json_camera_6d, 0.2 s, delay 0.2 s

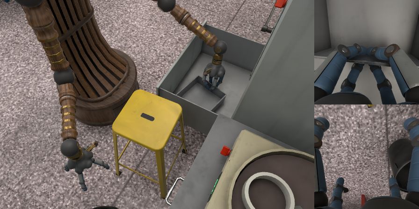R -382 349 1324, 3 55 84, 4 84 -55, 195, tips 0 -110 179, 109 0 179, 0 109 179, -109 0 179. L 357 -116 1609, -6 78 62, -100 -3 -6, 6, tips 0 14 178, 14 2 178, -1 -12 178, -11 -2 178. Camera 1670, -2 -54 -84
{"right": {"position": [-0.382, 0.349, 1.324], "rotation": [0.999, -0.053, -0.001, 0.044, 0.836, -0.547], "gripper": 0.195, "thumb": [0.000, -0.110, 0.179], "index": [0.109, 0.000, 0.179], "middle": [0.000, 0.109, 0.179], "ring": [-0.109, 0.000, 0.179]}, "left": {"position": [0.357, -0.116, 1.609], "rotation": [0.026, 0.624, -0.781, -0.998, -0.028, -0.056], "gripper": 0.006, "thumb": [0.000, 0.014, 0.178], "index": [0.014, 0.002, 0.178], "middle": [-0.001, -0.012, 0.178], "ring": [-0.011, -0.002, 0.178]}}

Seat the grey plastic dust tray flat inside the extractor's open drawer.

{"right": {"position": [-0.382, 0.349, 1.325], "rotation": [0.999, -0.054, -0.002, 0.044, 0.836, -0.548], "gripper": 0.195, "thumb": [0.000, -0.110, 0.179], "index": [0.109, 0.000, 0.179], "middle": [0.000, 0.109, 0.179], "ring": [-0.109, 0.000, 0.179]}, "left": {"position": [0.360, -0.129, 1.598], "rotation": [0.037, 0.614, -0.789, -0.997, -0.027, -0.068], "gripper": 0.000, "thumb": [0.000, -0.004, 0.166], "index": [-0.013, -0.001, 0.159], "middle": [0.000, 0.015, 0.159], "ring": [0.016, 0.001, 0.158]}}
